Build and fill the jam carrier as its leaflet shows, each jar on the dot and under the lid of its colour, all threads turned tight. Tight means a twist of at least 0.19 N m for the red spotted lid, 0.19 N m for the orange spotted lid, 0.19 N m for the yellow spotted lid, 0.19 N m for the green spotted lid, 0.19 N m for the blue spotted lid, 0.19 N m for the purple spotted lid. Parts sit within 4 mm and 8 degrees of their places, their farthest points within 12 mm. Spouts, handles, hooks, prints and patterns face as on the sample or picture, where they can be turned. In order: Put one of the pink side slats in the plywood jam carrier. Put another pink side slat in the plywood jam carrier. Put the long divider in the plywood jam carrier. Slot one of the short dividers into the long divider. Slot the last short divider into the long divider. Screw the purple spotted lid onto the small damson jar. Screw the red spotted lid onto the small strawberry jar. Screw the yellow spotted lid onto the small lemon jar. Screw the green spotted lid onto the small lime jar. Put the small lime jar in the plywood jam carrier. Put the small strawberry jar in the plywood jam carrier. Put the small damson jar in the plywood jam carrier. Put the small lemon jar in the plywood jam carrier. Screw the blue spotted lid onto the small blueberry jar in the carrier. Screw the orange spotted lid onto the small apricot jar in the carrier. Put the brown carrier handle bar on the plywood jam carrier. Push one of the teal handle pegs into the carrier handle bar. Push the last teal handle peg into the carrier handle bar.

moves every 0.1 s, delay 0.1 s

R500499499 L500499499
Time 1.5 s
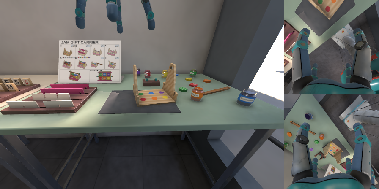C527 R569466310499600501401500485126t500427623i572500623m500572623r428500623e627426268 L488484312500600500599500514126t500573623i573500623m500427623r427500623e422446286 E492527

B505500500
B518500500
B533500500
B540500499
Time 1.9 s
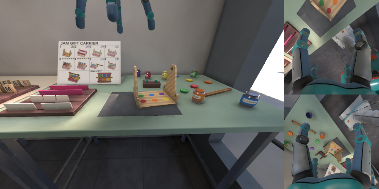C527 R569465310499600501401500485126t500427623i572500623m500572623r428500623e627427267 L488483312500600501599500514126t500573623i573500623m500427623r427500623e422446285 E492527

B539500499
B530500499
B515500498
B504500490
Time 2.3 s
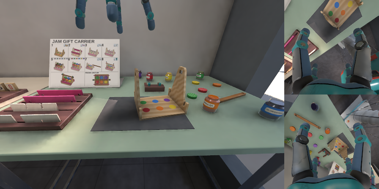C527 R569466310500600500401500485126t500427623i572500623m500572623r428500623e627426267 L488484312500600500599500514126t500573623i573500623m500427623r427500623e422446284 E492527

B501500474
R501498498 L501498499 B500499457
B500498444
L501499500 B500497438
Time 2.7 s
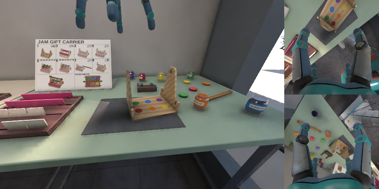C527 R570466310500600501401500485126t500427623i572500623m500572623r428500623e626426271 L488484312500600500599500514126t500573623i573500623m500427623r427500623e420446284 E492527

R501499499 L501499499 B500495442
L500499500 B500492450
B500491462
B499489480
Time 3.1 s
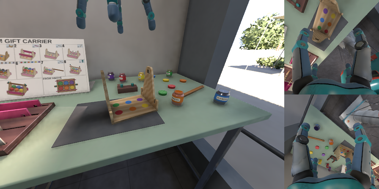C527 R570466310499600501401499485126t500427623i572500623m500572623r428500623e626427270 L488484312500600500599500514126t500573623i573500623m500427623r427500623e421446285 E492527

hold
R498498498 L498498498
R499498499
hold
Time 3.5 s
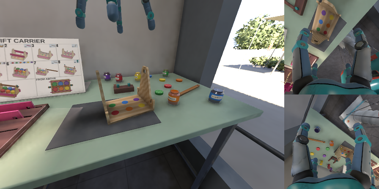C527 R570466310499600501401500485126t500427623i572500623m500572623r428500623e627426268 L488484312500600500599500514126t500573623i573500623m500427623r427500623e422446286 E492527

hold
hold
hold
hold
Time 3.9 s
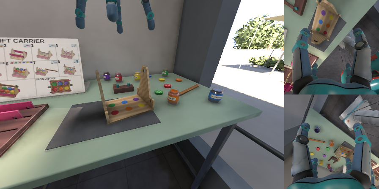C527 R569466310499600501401500485126t500427623i572500623m500572623r428500623e627426268 L488484312500600500599500514126t500573623i573500623m500427623r427500623e422446286 E492527

hold
L498499499t500495500i495500500m500505500r505500500 B500500500
L494500499500499500500t500488500i488500500m500512500r512500500
L490502498500498500500t500488500i488500500m500512500r512500500
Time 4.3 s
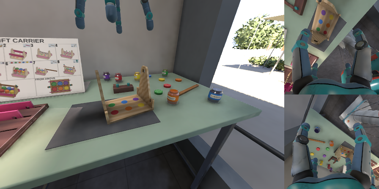C527 R569466310499600500401500485126t500427623i572500623m500572623r428500623e627426268 L487484312500600500599500514125t500569623i569500624m500431624r431500624e421446286 E492527

L485504500500496500500t500491500i489500500m500511500r511500500
R499499501 L479507501500495500500t500494500i489500500m500511500r511500500
L474508499500495500500t500495500i489500500m500511500r511500500
L469510499500493500500t500495500i489500500m500511500r511500500
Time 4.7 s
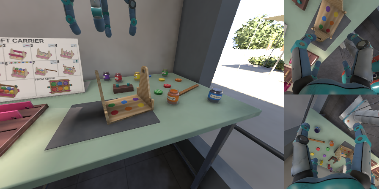C527 R569466310499600500401500485126t500427623i572500623m500572623r428500623e627426268 L478487312500600500598500521095t500556624i553500624m500447624r447500624e412448284 E492527

L466511500500492500500t500494500i489500500m500511500r511500500
L465512500500491500500t500493500i489500500m500511500r511500500
L465512500500490500500t500492500i488500500m500512500r512500500
L464513500500490501500t500491500i488500500m500512500r512500500
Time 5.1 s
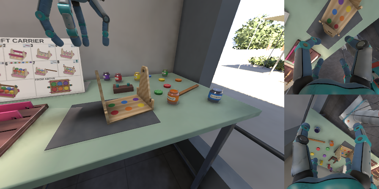C527 R569466310499600500401499485126t500427623i572500623m500572623r428500623e627426268 L462493313501600500594499534074t500548624i540500624m500460624r460500624e398452280 E492527

L464513500500490501500t500491500i488500500m500512500r512500500
L465513500500490500500t500489500i487500500m500513500r513500500
L464513500500490500500t500488500i487500500m500513500r513500500
L464512500500490500500t500487499i494500499m500506499r506500499
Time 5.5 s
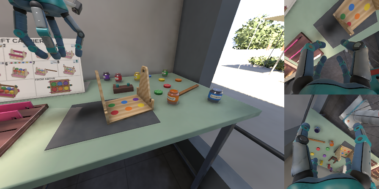C527 R569466310499600500401499485126t500427623i572500623m500572623r428500623e627426268 L449499313500600500588500547050t500537624i527500624m500473624r473500624e389454275 E492527

L465513500500490500500t500487499i494500499m500506499r506500499
L465513500500490500500i498500499m500502499r502500499
L464513500500490501500t500492497i484500494m500516494r516500494
L465513500500490501500t500498500i498500500m500502500r502500500
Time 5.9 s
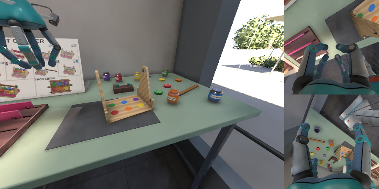C527 R569466310499600500401499485126t500427623i572500623m500572623r428500623e627426268 L433505313500600500580500560029t500523623i520500623m500480623r480500623e379458267 E492527

L465513499500490500500t500495498i493500497m500507497r507500497
L465513500500490500500t500483492i480500487m500520487r520500487
R501499498 L465513501500490500500t500500501i500500501m500500501r500500501
L465514500500490500500t500494498i491500496m500509496r509500496
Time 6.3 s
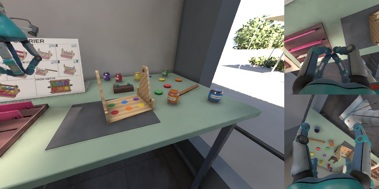C527 R569465310499600501401500485126t500427623i572500623m500572623r428500623e627426268 L417511314500600500570500571004t500511618i506500617m500493617r494500617e372460259 E492527

L465514500500490501500t500507505i512500506m500489506r488500506
L465514500500490501500t500505503m500490504
L465514501500491500500
L465514500500492500500
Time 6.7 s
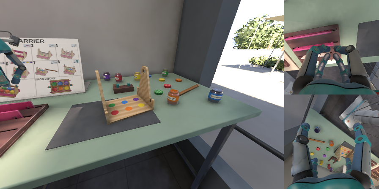C527 R570466310499600501401500485126t500427623i572500623m500572623r428500623e627426268 L402518314500600500558500581019t500517623i515500622m500484622r485500622e367462252 E492527

L467514500500492500500
L470514500500493500500e494501491
L473513500501495501500
L477511500501496501500
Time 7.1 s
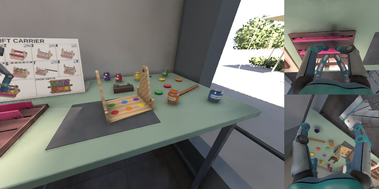C527 R570466310499600501401500485126t500427623i572500623m500572623r428500623e627426268 L388525315500600500549500587023t500519623i518500623m500482623r482500623e364464247 E492527

L483511499500497500500
L488510499
L493509499
L498507499
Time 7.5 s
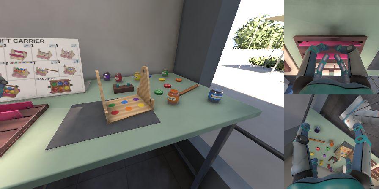C527 R570466310499600501401500485126t500427623i572500623m500572623r428500623e627426268 L381530315500600500546500589023t500519623i518500623m500482623r482500623e363465245 E492527

L500504500
L500501500
hold
hold
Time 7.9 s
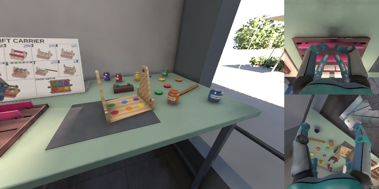C527 R570466310499600501401500485126t500427623i572500623m500572623r428500623e627426268 L381532315500600500546500589023t500519623i518500623m500482623r482500623e363466245 E492527

hold
hold
L501498499
L501497499
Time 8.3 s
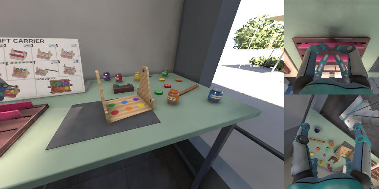C527 R570466310499600501401500485126t500427623i572500623m500572623r428500623e627426268 L381532315500600500546500589023t500519623i518500623m500482623r482500623e363466245 E492527

hold
hold
hold
L500500499
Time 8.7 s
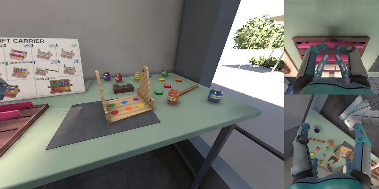C527 R570466310499600501401500485126t500427623i572500623m500572623r428500623e627426268 L381532315500600500546500589023t500519623i518500623m500482623r482500623e363466245 E492527

L499502500
L498506500
L498509501500499500500
L499511500
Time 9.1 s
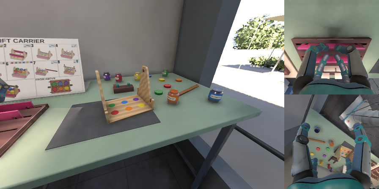C527 R570466310499600501401500485126t500427623i572500623m500572623r428500623e627426268 L380534315500600500546500589023t500519623i518500623m500482623r482500623e363467245 E492527

L499511500t500496500i496500500m500504500r504500500
L499508500t500495500i495500500r505500500
L500504500t500495500i495500500m500505500r505500500
L500502499t500495500i495500500m500505500r505500500
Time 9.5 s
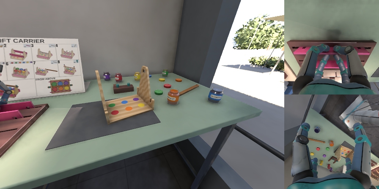C527 R570466310499600501401500485126t500427623i572500623m500572623r428500623e627426268 L380538315500600500545500589015t500514623i514500623m500485623r486500623e363470246 E492527

Lt500495500i495500500m500505500r505500500
Lt500495500i494500500m500505500r506500500
Lt500499499i498500499m500501499r502500499
Lt500491495i486500492m500514492r514500492
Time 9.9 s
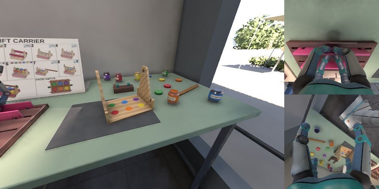C527 R570466310499600501401500485126t500427623i572500623m500572623r428500623e627426268 L380539315500600500545500589009t500511624i511500624m500488624r488500624e363470246 E492527

L500499499t500482488i475500481m500525482r526500481
Lt500477483i468500473m500532474r532500473
L501497499i470500475m500530476r531500475
L500492499t500479485
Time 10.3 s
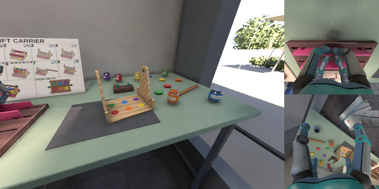C527 R570466310499600501401500485126t500427623i572500623m500572623r428500623e627426268 L380539315500600500545500589005t500509622i509500622m500490622r490500622e363470246 E492527

L501485500
L506478504
L514474509
R500499500 L529476517500499500500
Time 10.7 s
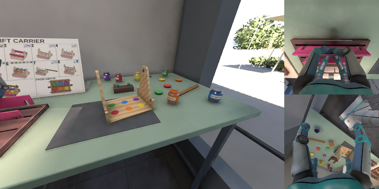C527 R570466310499600501401500485126t500427623i572500623m500572623r428500623e627426268 L382532317500600500545500589004t500508622i509500622m500490622r491500622e363468247 E492527

L543479524500498500500
L551483526500497500500
L555485525500497500500
L558487523500497500500
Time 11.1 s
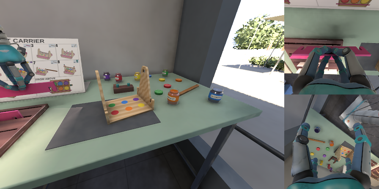C527 R569466310499600501401500485126t500427623i572500623m500572623r428500623e627426268 L401524327500600500543500591004t500508622i509500622m500490622r491500622e371467258 E492527

L560489521501497500500
L561491519501497500500
L561492516500497500500
L561493513500496500500
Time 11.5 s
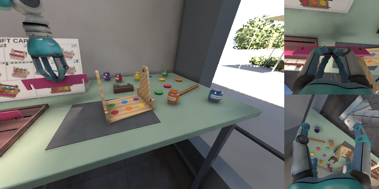C527 R569466310500600501401500485126t500427623i572500623m500572623r428500623e627426268 L427520336500600500538500592004t500508622i509500622m500490622r491500622e385467273 E492527

L563493511501496500500
L563495509501497500500
L563497506500497500500
L561500503500497500500
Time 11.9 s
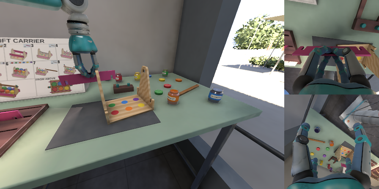C527 R569466310500600501401500485126t500427623i572500623m500572623r428500623e627426268 L454518341500600500533500594004t500508622i509500622m500490622r491500622e405467284 E492527

L557503500501498500500
L545508498501498500500
L533511497
L517512497
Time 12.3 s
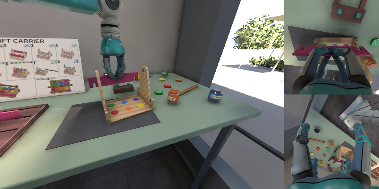C527 R569466310499600501401500485126t500427623i572500623m500572623r428500623e627426268 L477521341499600500530500595004t500508622i509500622m500490622r491500622e425468289 E492527

L506511498
L500506499
L500501499
hold
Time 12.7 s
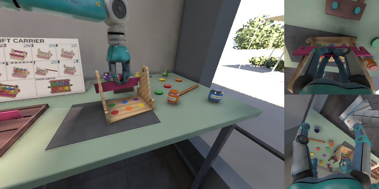C527 R569466310499600501401500485126t500427623i572500623m500572623r428500623e627426268 L480525341500600500530500595004t500508622i509500622m500490622r491500622e429470289 E492527

hold
hold
L500499499
L500501500499500500500
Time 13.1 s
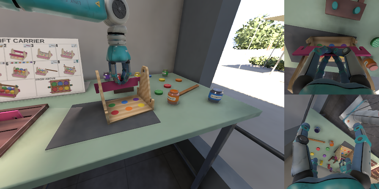C527 R569466310499600501401500485126t500427623i572500623m500572623r428500623e627426268 L480525341500600500530500595004t500508622i509500622m500490622r491500622e428470289 E492527

L500505500
L500508500499500500500
L500510500
L500513499
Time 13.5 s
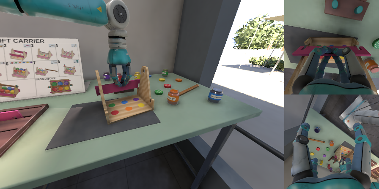C527 R569466310499600501401500485126t500427623i572500623m500572623r428500623e627426268 L480528341500600499530501595004t500508622i509500622m500490622r491500622e430472289 E492527

L500515499
L500515499
L500518499499500500500
L500515499
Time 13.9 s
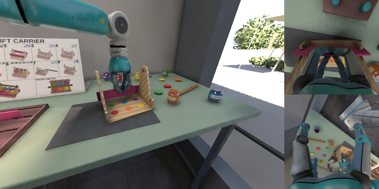C527 R569466310499600501401500485126t500427623i572500623m500572623r428500623e627426268 L480535341500600498530502595004t500508622i509500622m500490622r491500622e430475289 E492527

L500514498
L499510498
L499509497
R500499500 L499511497
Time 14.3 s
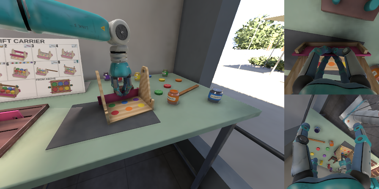C527 R569466310499600501401500485126t500427623i572500623m500572623r428500623e627426268 L480538341500600499530501595004t500508622i509500622m500490622r491500622e431477289 E492527

hold
hold
hold
hold
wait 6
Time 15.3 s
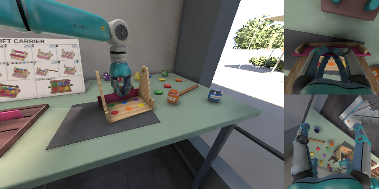C527 R569466310499600501401500485126t500427623i572500623m500572623r428500623e627426268 L480539341500600499530501595004t500508622i509500622m500490622r491500622e430477289 E492527

hold
hold
hold
hold
hold
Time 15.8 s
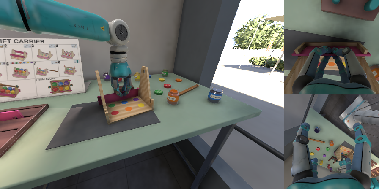C527 R569466310499600501401500485126t500427623i572500623m500572623r428500623e627426268 L480539341500600499530501595004t500508622i509500622m500490622r491500622e430477289 E492527

hold
hold
hold
hold
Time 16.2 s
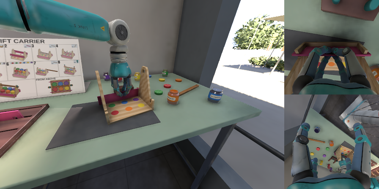C527 R569466310499600501401500485126t500427623i572500623m500572623r428500623e627426268 L480539341500600499530501595004t500508622i509500622m500490622r491500622e430477289 E492527

hold
hold
hold
hold
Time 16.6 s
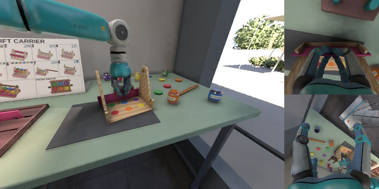C527 R569466310499600501401500485126t500427623i572500623m500572623r428500623e627426268 L480539341500600499530501595004t500508622i509500622m500490622r491500622e430477289 E492527

hold
hold
hold
hold
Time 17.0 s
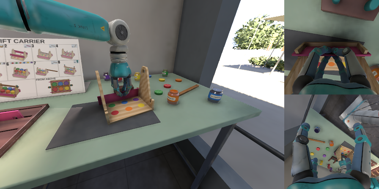C527 R569466310499600501401500485126t500427623i572500623m500572623r428500623e627426268 L480539341500600499530501595004t500508622i509500622m500490622r491500622e430477289 E492527

hold
hold
hold
hold
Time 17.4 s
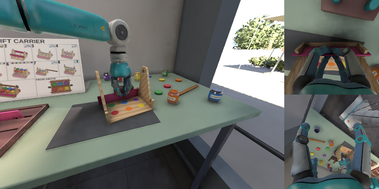C527 R569465310499600501401500485126t500427623i572500623m500572623r428500623e627426268 L480539341500600499530501595004t500508622i509500622m500490622r491500622e430477289 E492527

hold
hold
hold
hold
